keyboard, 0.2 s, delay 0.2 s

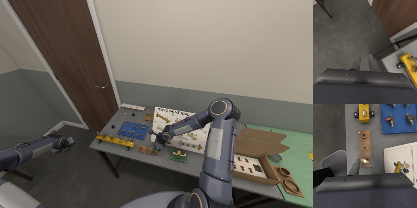R -19 721 397, -41 91 9, 21 0 98, 30. L -614 706 386, -30 90 33, 74 -1 68, 24. Base. Head -13 39. Camera 799, 0 63 78, 100 0 0

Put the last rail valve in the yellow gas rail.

-
